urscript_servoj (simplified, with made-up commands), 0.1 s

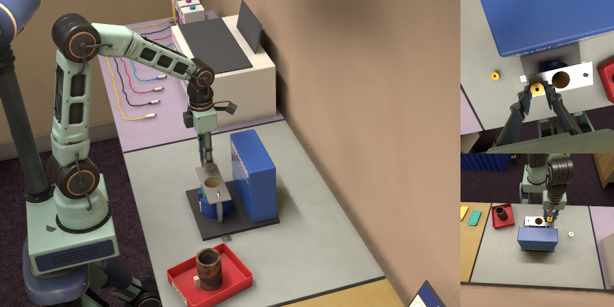R joints -16 7 -3 121 0 52 -168, 393 90 148, 0 -1 -100, 4 -100 1, 31. Torso joints 332. Base. Camera 110 -1371 1279, 19 78 -60, 96 -27 -5
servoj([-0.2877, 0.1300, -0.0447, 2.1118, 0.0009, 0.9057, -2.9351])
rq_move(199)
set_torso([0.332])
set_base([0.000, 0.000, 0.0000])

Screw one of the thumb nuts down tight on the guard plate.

servoj([-0.2868, 0.1365, -0.0442, 2.1172, 0.0017, 0.8938, -2.9356])
rq_move(254)
